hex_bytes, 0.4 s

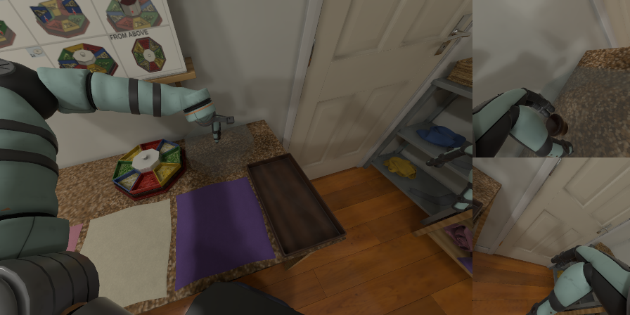R 376 289 161, 0 100 0, 33 0 94, 81, tips 13 -10 103, 18 89 104, 3 89 105. L -101 373 447, -1 100 0, 1 0 -100, 52, tips 13 -7 105, 17 -71 105, 3 -72 105. Base. Head 20 36. Camera 1264, -6 75 66, 100 8 0

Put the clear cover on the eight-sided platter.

8008008008008008000008008008008008008008008008008028008458008008005A2800800800800800800800800800800800800800800
